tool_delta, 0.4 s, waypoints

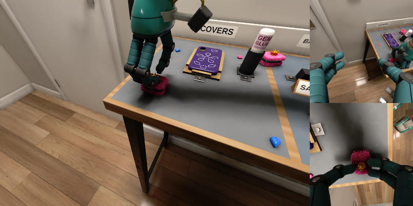R 0 161 242, 0 100 0, -51 0 -86, 23, tips 0 -20 130, 12 19 131, -12 19 131. L -235 -56 307, 51 64 58, 75 -1 -66, 75, tips 0 46 146, 12 -45 147, -12 -45 147. Base. Head -6 45. Camera 193, 0 70 71, 100 0 0

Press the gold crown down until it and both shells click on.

R500500504499500501499t500500500i500499500m500500500 L499501501500500500501t500500500i500500500m500500500 B500500500 E501500
